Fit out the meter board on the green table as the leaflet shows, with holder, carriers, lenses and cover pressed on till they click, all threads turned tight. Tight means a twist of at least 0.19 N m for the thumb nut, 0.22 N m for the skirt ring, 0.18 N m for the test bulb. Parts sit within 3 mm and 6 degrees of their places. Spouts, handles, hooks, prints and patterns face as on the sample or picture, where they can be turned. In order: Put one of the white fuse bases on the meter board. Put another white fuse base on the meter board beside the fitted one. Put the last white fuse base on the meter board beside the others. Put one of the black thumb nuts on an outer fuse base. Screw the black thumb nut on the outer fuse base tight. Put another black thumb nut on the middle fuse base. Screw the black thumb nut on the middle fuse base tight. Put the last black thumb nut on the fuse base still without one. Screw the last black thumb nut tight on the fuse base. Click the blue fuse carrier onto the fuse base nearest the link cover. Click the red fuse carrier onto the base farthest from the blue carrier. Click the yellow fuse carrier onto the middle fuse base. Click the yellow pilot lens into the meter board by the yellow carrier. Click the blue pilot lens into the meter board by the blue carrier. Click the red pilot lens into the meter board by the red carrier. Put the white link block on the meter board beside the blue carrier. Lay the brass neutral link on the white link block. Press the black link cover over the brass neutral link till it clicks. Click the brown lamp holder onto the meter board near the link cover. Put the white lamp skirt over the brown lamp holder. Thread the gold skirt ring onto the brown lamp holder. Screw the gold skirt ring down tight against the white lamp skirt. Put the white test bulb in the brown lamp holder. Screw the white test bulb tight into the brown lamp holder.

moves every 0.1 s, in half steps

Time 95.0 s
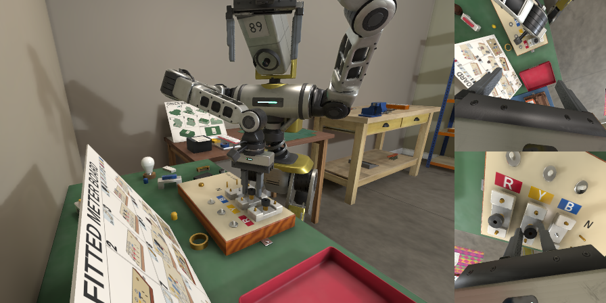C516 R516576398500600500408500538032e459498435 L518487370500600500600500491110e580459393

R500500500500388500500
R498500501500388500500
R500500500500388500500
R500500500500386500500
R500500500500386500500e500502500
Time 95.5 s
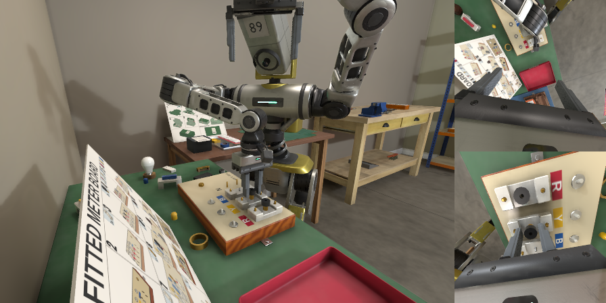C516 R516576398500600500420500441032e458502435 L518487370500600500600500491110e580459393

R500500500500388500500
R500500500500388500500
R500500500500388500500
R499500498500386500500
R500500500500386500500
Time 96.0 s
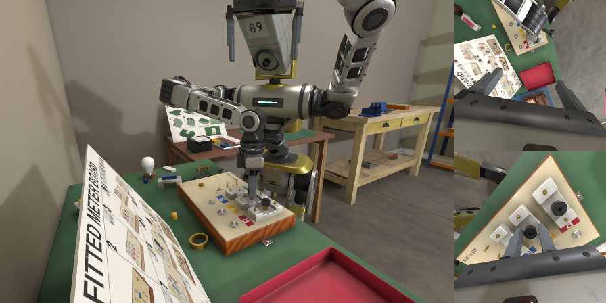C516 R516576398500600500509500400032e457504435 L518487370500600500600500491110e580459393

R500500500500388500500
R500500500500388500500
R500500500500388500500
R500500500502388499500
R500500500500386500500e502500499
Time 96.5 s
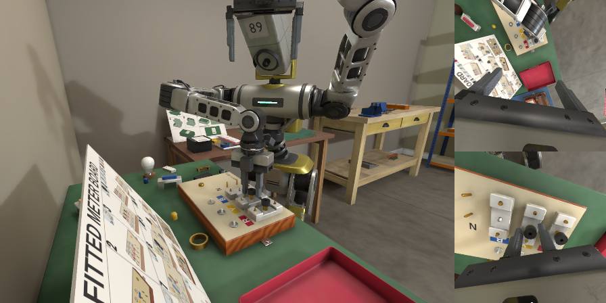C516 R516576398501600500590500456032e456507436 L518487370500600500600500491110e580459393

R500502500500386500500
R501500502500386500500
R500500500500388500500
R499500498500388500500
R500500500500394500500
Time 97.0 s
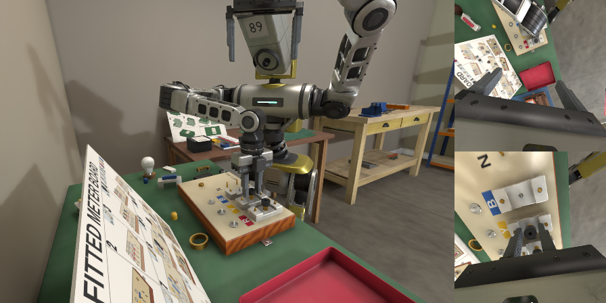C516 R516576398500600500584500554032e456508436 L518487370500600500600500491110e580459393

R500500500500432500500
hold
hold
R500500500500500500468
hold
